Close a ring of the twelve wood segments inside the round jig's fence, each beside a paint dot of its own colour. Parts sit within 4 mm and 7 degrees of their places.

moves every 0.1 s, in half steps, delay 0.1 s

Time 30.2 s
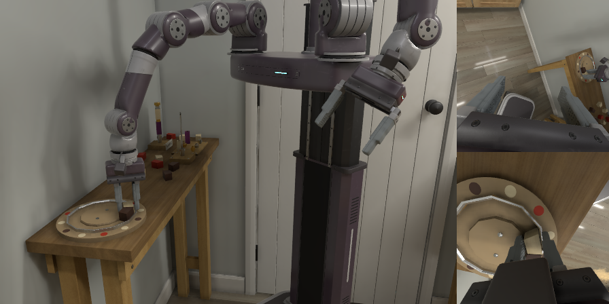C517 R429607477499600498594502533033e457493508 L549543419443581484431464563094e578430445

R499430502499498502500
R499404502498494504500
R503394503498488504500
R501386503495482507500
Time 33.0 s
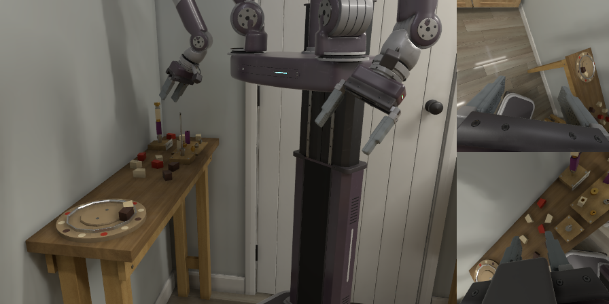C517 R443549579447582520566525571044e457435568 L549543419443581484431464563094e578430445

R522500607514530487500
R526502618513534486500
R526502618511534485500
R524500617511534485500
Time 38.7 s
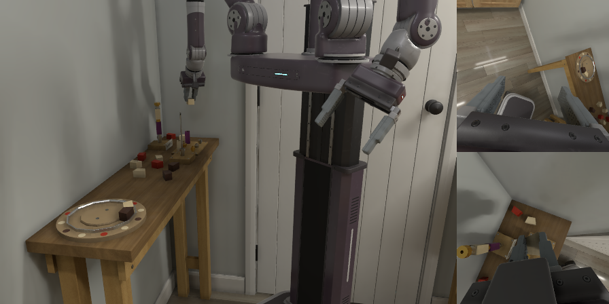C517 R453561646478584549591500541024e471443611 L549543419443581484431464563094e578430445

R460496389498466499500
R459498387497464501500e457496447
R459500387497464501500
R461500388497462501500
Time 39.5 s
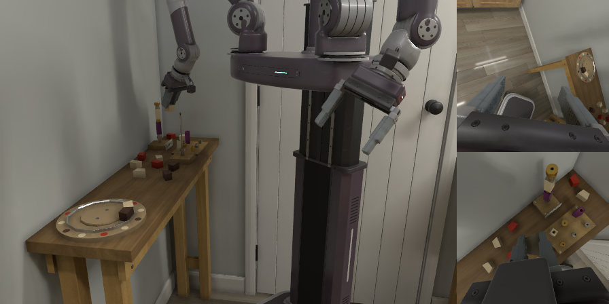C517 R437560603459585533562499579024e457442587 L549543419443581484431464563094e578430445

R462500386498460499500
R462500386497458501500
R462498386497458501500
R464498387498458499500
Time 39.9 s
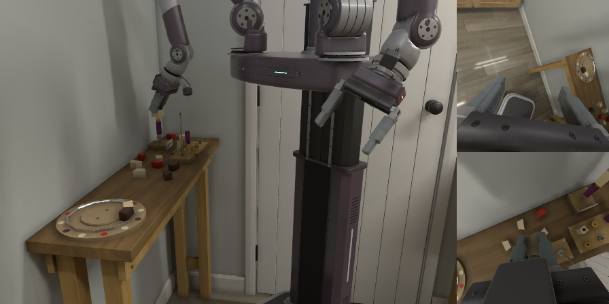C517 R428560576450585518533499594024e453442566 L549543419443581484431464563094e578430445

R464498387498460499500
R464498387498460499500
R464498387498460499500
R466500387498460499500
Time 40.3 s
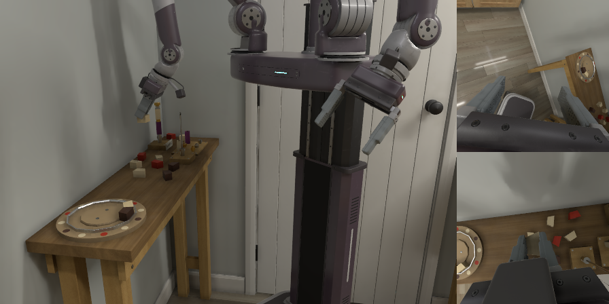C517 R421560555448585505509499600024e454442554 L549543419443581484431464563094e578430445

R464500387497460501500
R464498387500460500500
R464498387500462500500
R466498387498462499500
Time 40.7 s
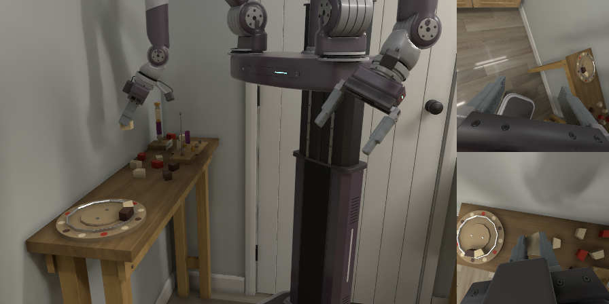C517 R413561531449586491481499598024e455443543 L549543419443581484431464563094e578430445

R467498388498464499500
R467500390498466499500
R465506389497466501500
R466516392499468502500
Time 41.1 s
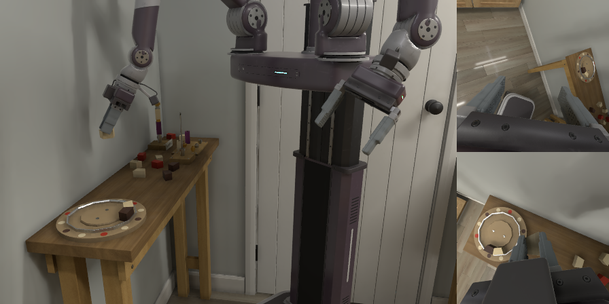C517 R406561507453586479458500591024e455446534 L549543419443581484431464563094e578430445

R471538400500470500500
R474560413500472500500
R481580433497474501500
R489594454497474501500
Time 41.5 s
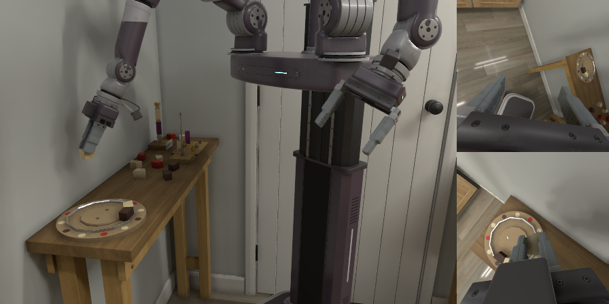C517 R400571486459586470440499580024e452459525 L549543419443581484431464563094e578430445

R496598474497476501500
R499590491500480500500
R503572499500482500500
R502550501499484502500
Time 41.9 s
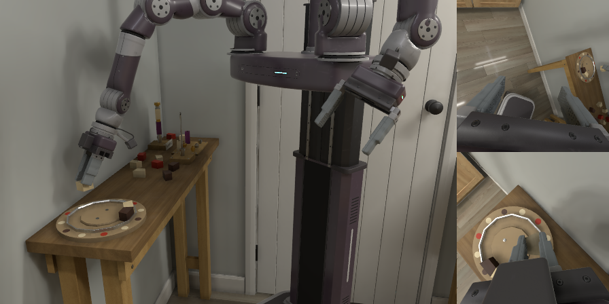C517 R399591481465586464428500569024e447478522 L549543419443581484431464563094e578429445

R502526501
hold
hold
hold
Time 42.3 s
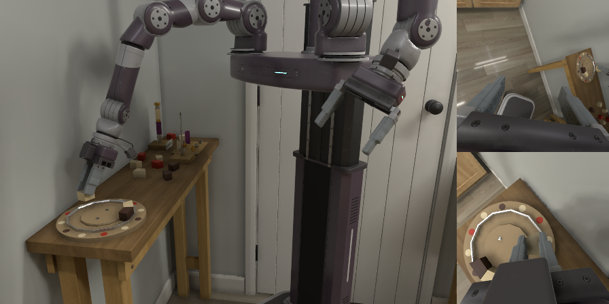C517 R399596481466586461424499565024e446485522 L549543419443581484431464563094e578430445

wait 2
R502498505
hold
R500498504
hold
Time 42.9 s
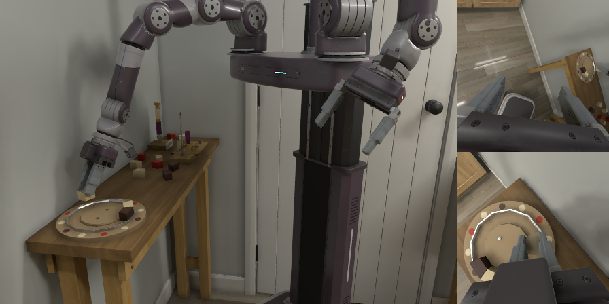C517 R399596481466586461424499565024e446485523 L549543419443581484431464563094e578430445

hold
hold
R501510503497500501500
R500522500
R500528500497500501500
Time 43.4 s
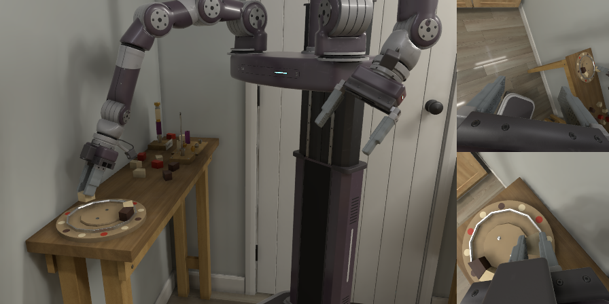C517 R399598481466585461424500565024e446486523 L549543419443581484431464563094e578430445

R500524500
R499520502
R501514503
R501508503
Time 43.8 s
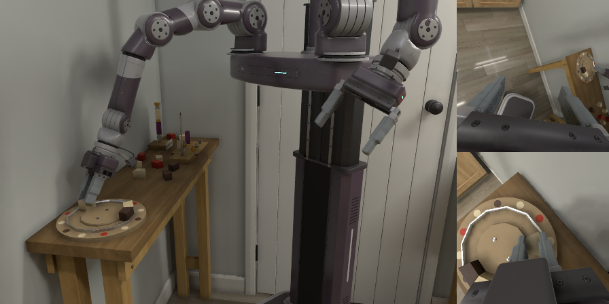C517 R399603481466585460424500565024e446492523 L549543419443581484431464563094e578430445

hold
R501498503
hold
R501498503500500500510
R501498503500500500509
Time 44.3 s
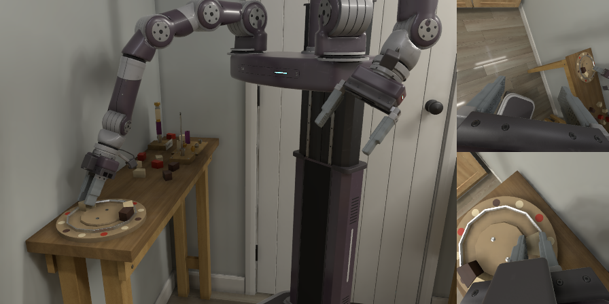C517 R399604481466585460424500565024e446494523 L549543419443581484431464563094e578430445

hold
hold
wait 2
R501464503500500500511
R501426503
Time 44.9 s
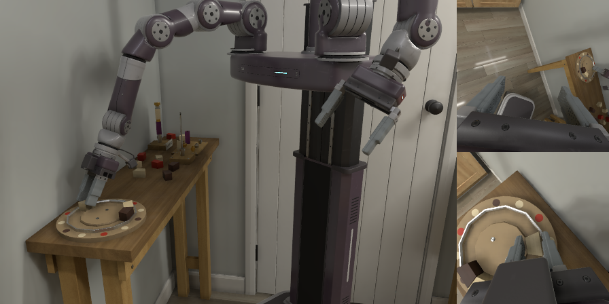C517 R399604481466585460424500565033e446491523 L549543419443581484431464563094e578430445

R503400503500502500500
R505390509500504500500
R508386523497506501500
R511392540497506501500
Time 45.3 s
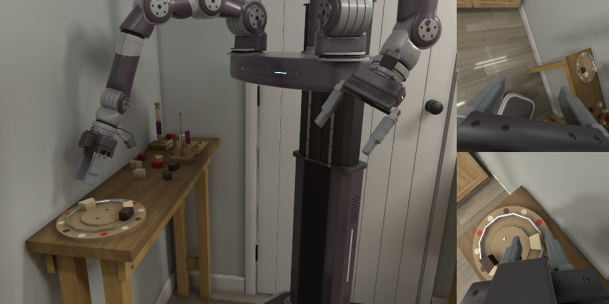C517 R399586482465585460425500566044e447475523 L549543419443581484431464563094e578430445

R517408562497508501500
R523426584497510501500
R527450601497512501500
R530470608497512501500
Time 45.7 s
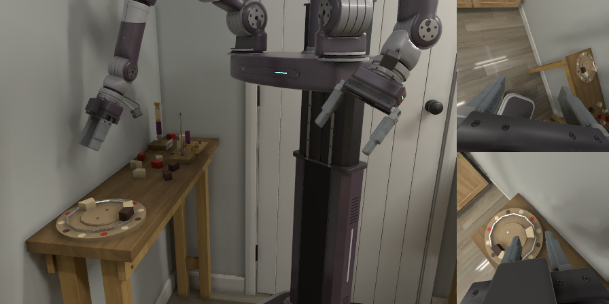C517 R402566494461583461429500571044e450454531 L549543419443581484431464563094e578430445

R532486614497514501500
R531496616497516501500
R529498615498516504500
R530498617498518504500
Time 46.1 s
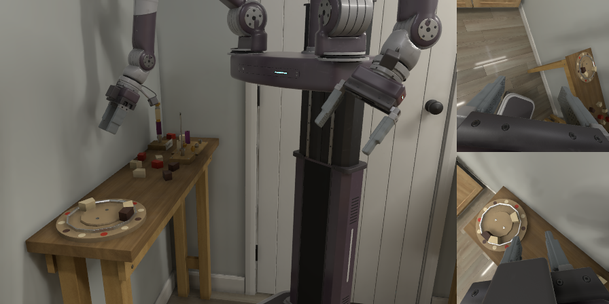C517 R408562517456582463437500577044e450447545 L549543419443581484431464563094e578430444

R530498617498520504500e488496578 Le499500502
R530498617497520503500
R528498617497520503500
R528498617498520506500
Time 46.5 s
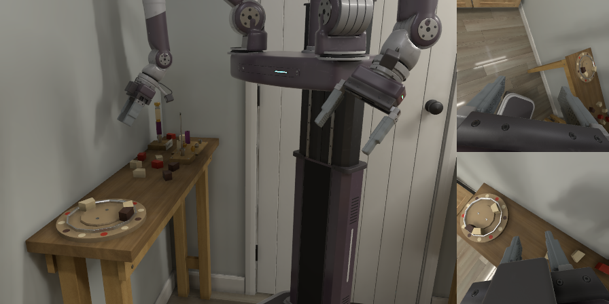C517 R415562544449580469449501586044e448446566 L549543419443581484431464563094e578430445

R528498617498520506500
R530498617498522506500
R528498617499522506500
R528498617499522506500
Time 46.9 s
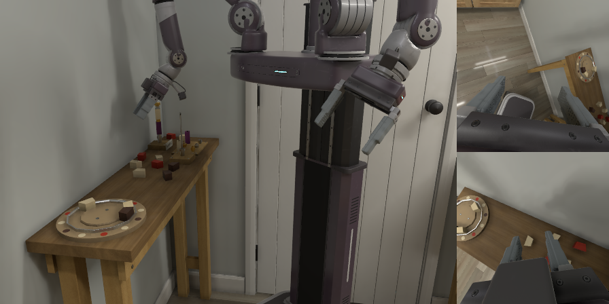C517 R420562566442578474460501592044e450448582 L549543419443581484431464563094e578430445

R529500615498522504500
R529500615498522504500
R528498617500522504500
R528498617500522504500
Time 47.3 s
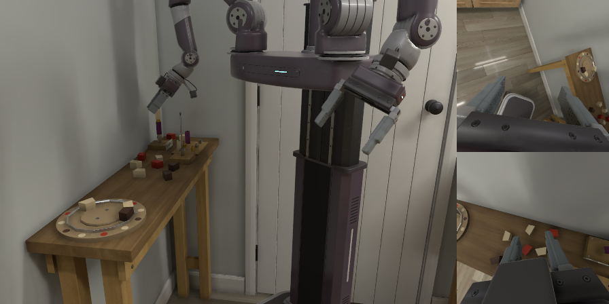C517 R425561590436575482474501597044e460449603 L549543419443581484431464563094e578430445

R528498617500522504500
R528500617499520506500
R528500617502520505500
R528500617502520505500
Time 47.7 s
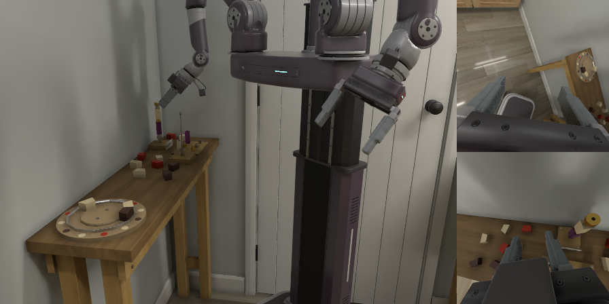C517 R432561618431572493491501600044e476451622 L549543420443581484431464563094e578430445

R528498617500518504500
R529500615501518503500
R528508612501518503500
R527518610501516503500
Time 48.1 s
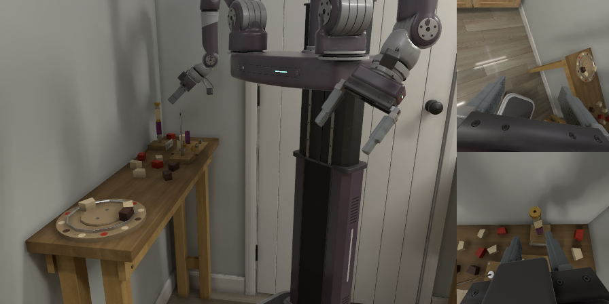C517 R438561639428570501502501600044e484453629 L549543420443581484431464563094e578430445

R526538602501514503500
R524560591501514503500
R518582571503512503500
R510598548504510502500
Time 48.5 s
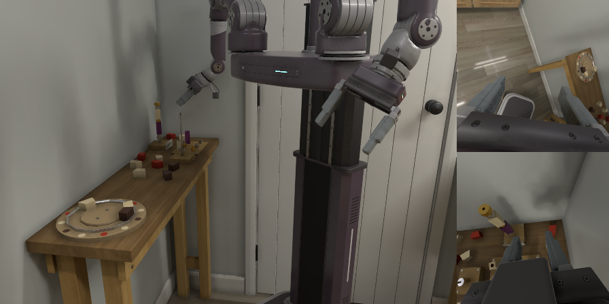C517 R443569661427568508512501599044e492464638 L549543420443581484431464563094e578430445

R505602524502510501500
R502594510502508501500
R500574500502506501500
R499552497
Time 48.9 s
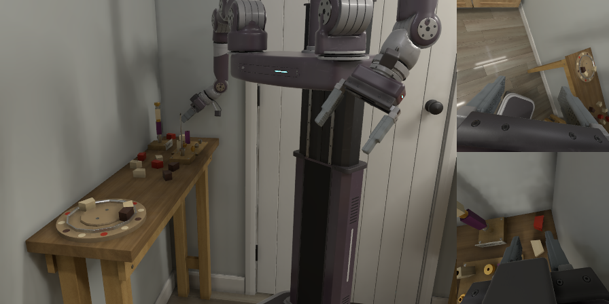C517 R445590668427567512518501598044e493485641 L549543420443581484431464563094e578430445

R499528497
hold
hold
hold
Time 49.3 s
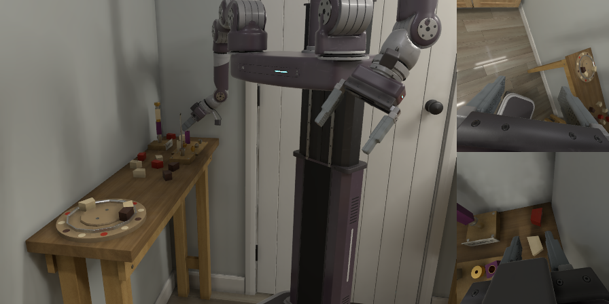C517 R445598668427567514519501598044e493493641 L549543420443581484431464563094e578430445

hold
hold
R500498496
hold
hold
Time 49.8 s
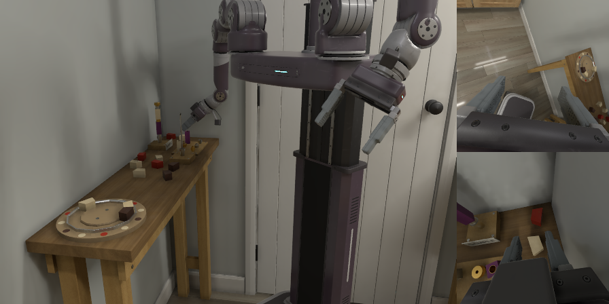C517 R445597668427567514519500598044e493492641 L549543420443581484431464563094e578430445

R499498497
hold
R498502499
R490514502500502500500
R482528506502504501500
R483536504
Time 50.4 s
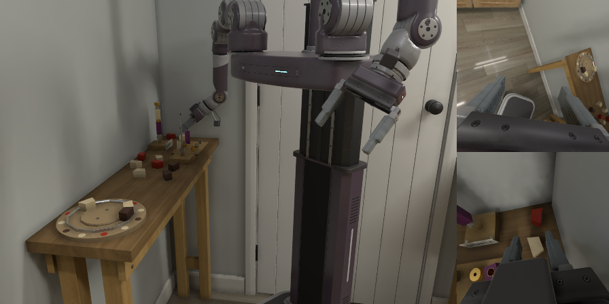C517 R443599668427567515520500598044e492494640 L549543420443581484431464563094e578430445

R488534503500502500497
R496526500
R498516499
hold
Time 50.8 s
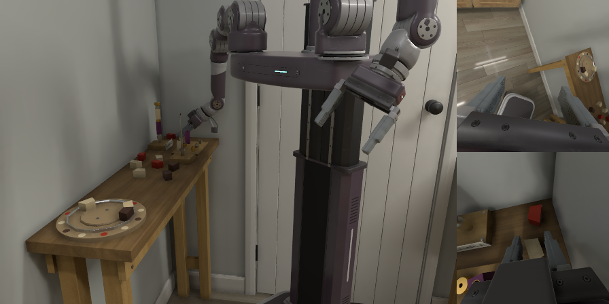C517 R441606669427566515521501598041e491502639 L549543420443581484431464563094e578430445

R501500498
hold
R501498498500500500460
hold
hold
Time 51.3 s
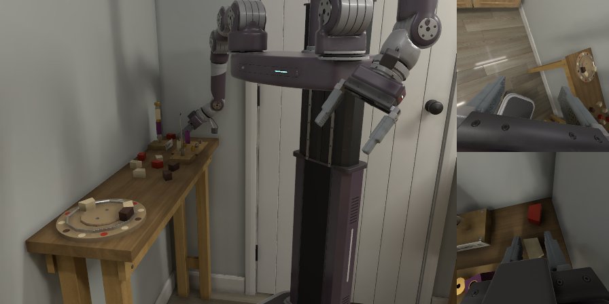C517 R441607669427566516521501598040e491503639 L549543420443581484431464563094e578430445

hold
hold
hold
R501464498
R501428498
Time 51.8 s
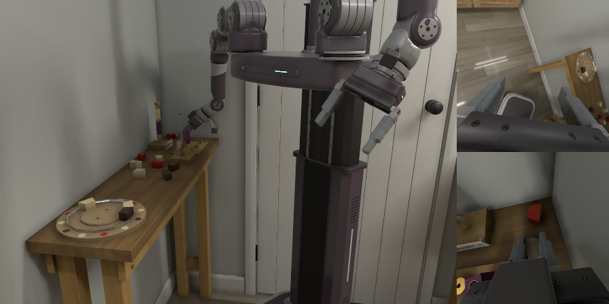C517 R441607669427566515521501598024e491503639 L549543420443581484431464563094e578430445

R499400497500498500500
R498390495500496500500
R497384486500494500500
R496386474500492500500
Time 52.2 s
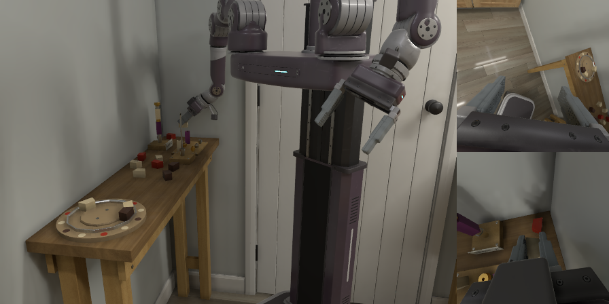C517 R441588669427567516521500598024e490484640 L549543420443581484431464563094e578430445

R494396452499490502500
R492410431499488502500
R489432408499488502500
R487452392499488502500
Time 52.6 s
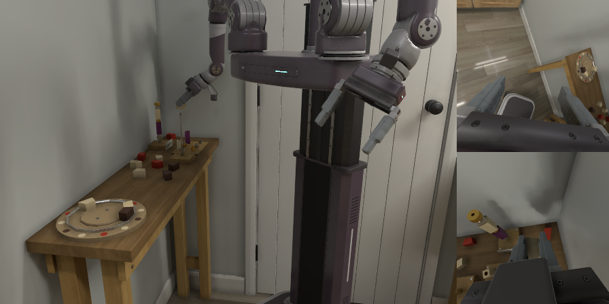C517 R441567660426567512516500599024e490462636 L549543420443581484431464563094e578430445

R489474384499486502500
R488488382499484502500
R488496380497484501500
R488498380498484499500
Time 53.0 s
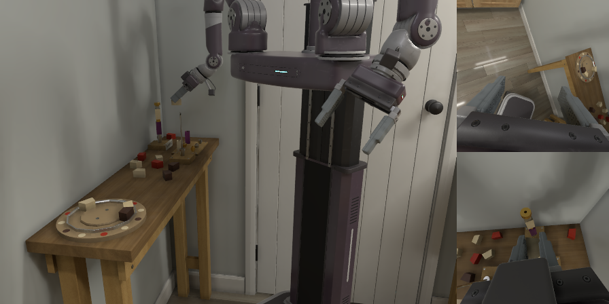C517 R438560637425566505507499600024e485453628 L549543420443581484431464563094e578430445

R490498381500482500500
R490498381499482502500
R490498381499482502500
R490498381499482502500
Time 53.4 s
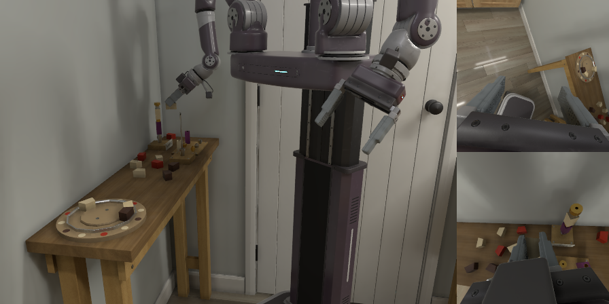C517 R436560612426567496495500600024e476453620 L549543420443581484431464563094e578430445

R490498381500480500500
R492498381498480499500
R492498381497480501500
R492500381499480502500
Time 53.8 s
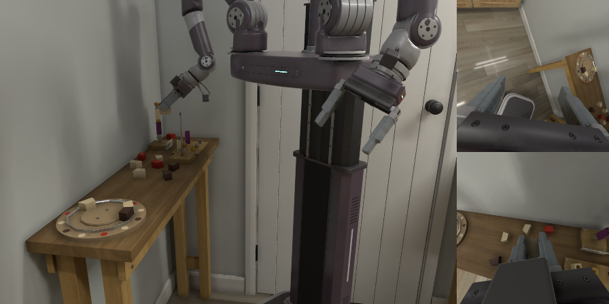C517 R434560587427567487482499598024e464455607 L549543420443581484431464563094e578430445

R492500381500480500500
R491498383500480500500
R491498383500480500500
R491500383498480499500
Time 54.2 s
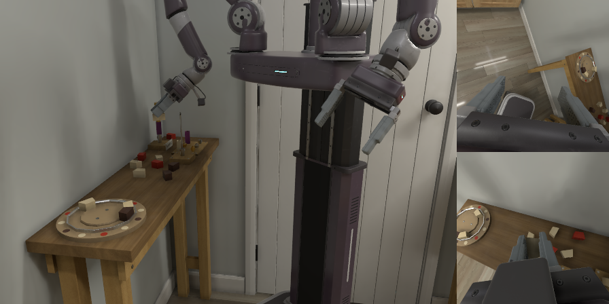C517 R432560559430567475466499594024e450456574 L549543419443581484431464563094e578430445

R492500381498480499500
R493500384500480500500
R493498384499480502500
R491498383499480502500
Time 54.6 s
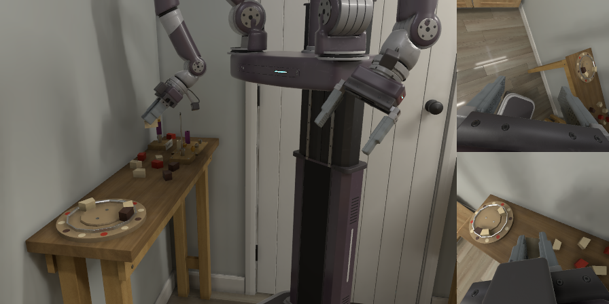C517 R430560533434567466453499588024e452455547 L549543419443581484431464563094e578430445

R492498386500480500500
R492498386501482498500
R492498386500482500500
R491498385500482500500
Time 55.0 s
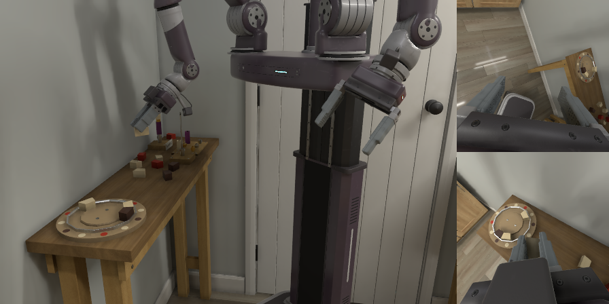C517 R428560511438567458443499582024e458453532 L549543419443581484431464563094e578430445

R490498387500484500500
R491500389500484500500
R491506389498486499500
R490516391498486499500
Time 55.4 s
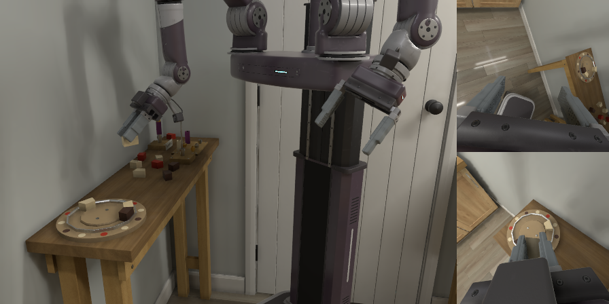C517 R426561486443567451434499575024e464453520 L549543419443581484431464563094e578430445

R491536400500488500500
R491558414500488500500
R493580434500490500500e488586456 Le499500502
R495594456500492500500
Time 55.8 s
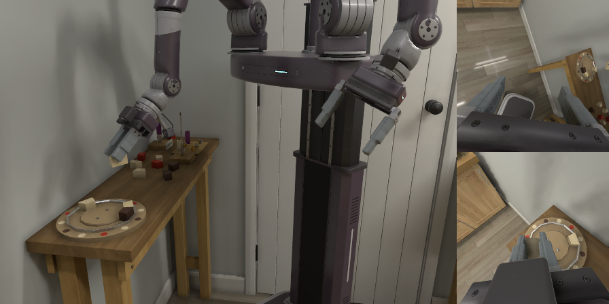C517 R425569463448567447428500569024e467463510 L549543419443581484431464563094e578430445

R496600479500492500500
R498594495499494502500
R499574506499496502500
R501552509
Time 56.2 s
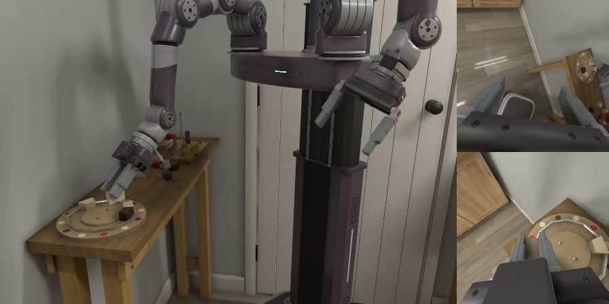C517 R424589456451567444424499565024e465484505 L549543419443581484431464563094e578430445

R499526508
R498508506
hold
hold
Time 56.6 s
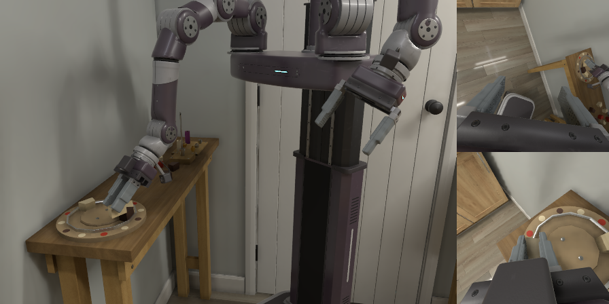C517 R424596456451566443424499565024e465491506 L549543419443581484431464563094e578430445

R500498504
hold
R500498504
R501498507
R501498507
hold
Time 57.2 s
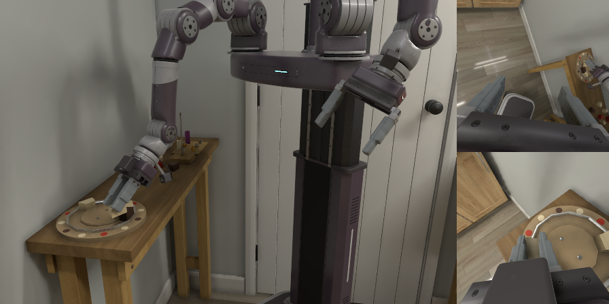C517 R424596457451567444424499565024e464491506 L549543419443581484431464563094e578430445

hold
R498510504498500499500
R498520506
R497524507
R496524509
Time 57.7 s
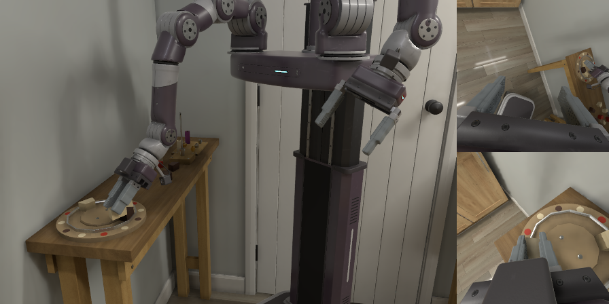C517 R424598458451566443424500565024e464494507 L549543419443581484431464563094e578430445

R499522508
R500516504
R501508503
hold
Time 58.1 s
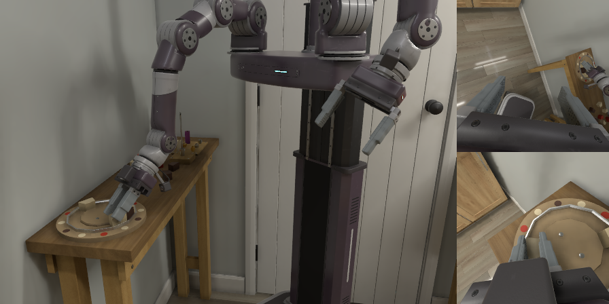C517 R423603458451566443424500565024e464498508 L549543419443581484431464563094e578430445

hold
R501498503500500500510
R501498503500500500509
hold
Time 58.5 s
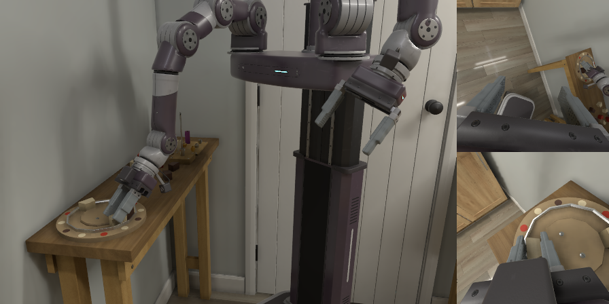C517 R423604458451566443424500565034e464499508 L549543419443581484431464563094e578430445

hold
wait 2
R500464504498500499511
R500428504
R499402502500502500500
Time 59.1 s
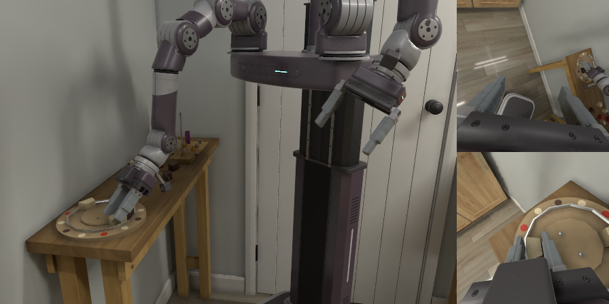C517 R423599459452566443424500565044e463492507 L549543419443581484431464563094e578430445

R499392502
R498384504500506500500
R499384508501508498500
R500388520501508498500
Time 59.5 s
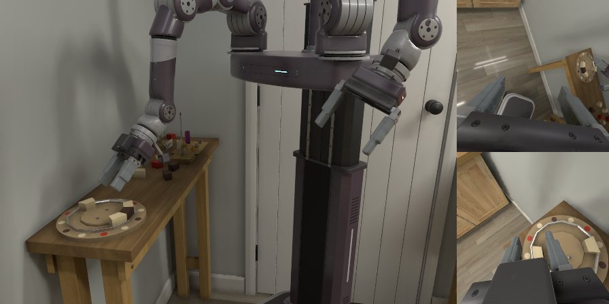C517 R423579459450566444425500566044e464475507 L549543419443581484431464563094e578430445

R499392537500508500500
R500406561500510500500
R501422583500512500500
R502446601500514500500
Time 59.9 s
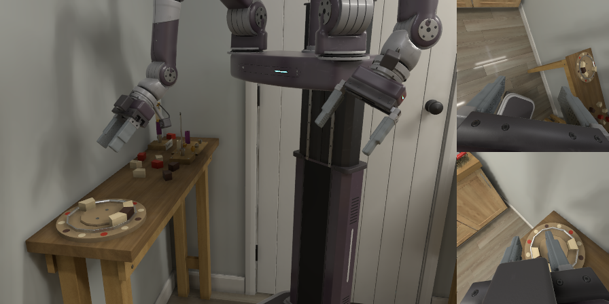C517 R423557466447567447429500571044e467453513 L549543419443581484431464563094e578430445

R502466612500516500500
R501484616500516500500
R502494618501518498500
R503500621501518498500
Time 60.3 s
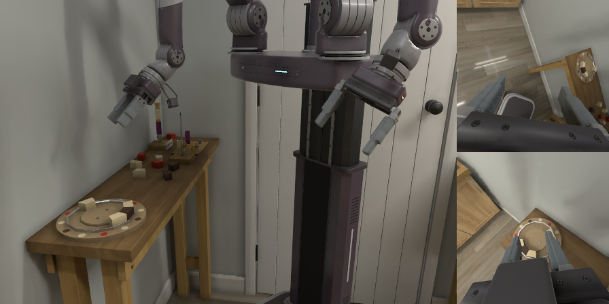C517 R424549488442566453437500578044e466443524 L549543419443581484431464563094e578430445

R502500623500520500500
R502500623500520500500
R504498622500520500500
R503498621500522500500
